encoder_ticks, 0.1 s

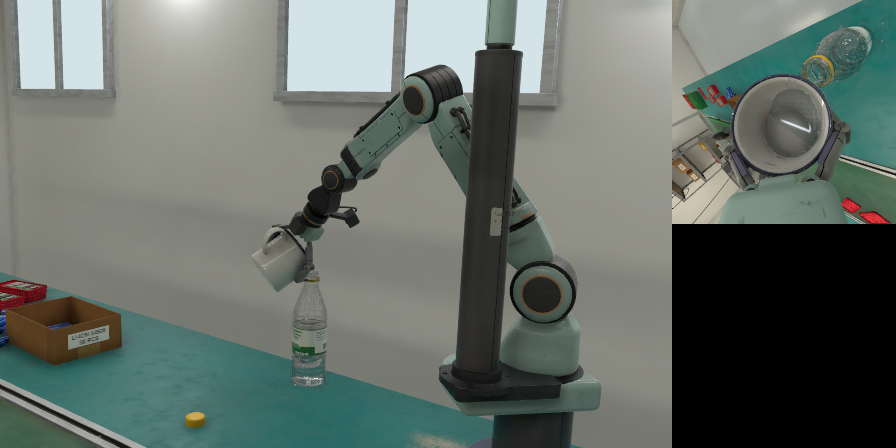R joints -59 30 -37 102 -24 12 -87, 409 294 236, 46 40 -79, -59 -53 -61, 80. Camera -770 408 498, 97 -17 -16, -17 -99 3
1376,2386,1623,3212,1777,2190,1062,80

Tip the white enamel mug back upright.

1340,2397,1613,3193,1827,2235,1051,48
